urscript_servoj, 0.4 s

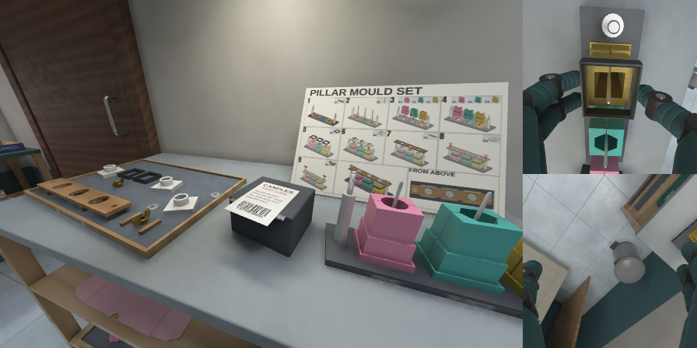R joints 98 99 -54 118 119 -107 -16, 331 -335 317, 0 0 -100, 42 91 0, 126, tips 0 -75 146, 12 74 147, -12 74 147. L joints 106 12 -77 54 -85 87 -96, 512 -107 117, 1 -2 -100, -94 -35 0, 48, tips 0 33 145, 12 -33 147, -12 -33 147. Torso joints 473. Base. Head 40 22. Camera 179 60 222, 71 60 -37, 64 -76 0
servoj([1.7026, 1.7267, -0.9419, 2.0612, 2.0846, -1.8642, -0.2845]) # right
rq_move(0) # right
set_thumb([0.000, -0.075, 0.146]) # right
set_index([0.012, 0.074, 0.147]) # right
set_middle([-0.012, 0.074, 0.147]) # right
servoj([1.8427, 0.2033, -1.3503, 0.9412, -1.4897, 1.5106, -1.6734]) # left
rq_move(157) # left
set_thumb([0.000, 0.033, 0.145]) # left
set_index([0.012, -0.033, 0.147]) # left
set_middle([-0.012, -0.033, 0.147]) # left
set_torso([0.473])
set_base([0.000, 0.000, 0.0000])
set_head([0.6999, 0.3823])

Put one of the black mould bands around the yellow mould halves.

servoj([1.8061, 0.1889, -1.3707, 0.9354, -1.5107, 1.4748, -1.6741]) # left
rq_move(187) # left
set_thumb([0.000, 0.023, 0.144]) # left
set_index([0.012, -0.025, 0.146]) # left
set_middle([-0.012, -0.025, 0.146]) # left
set_base([0.000, 0.000, -0.0002])
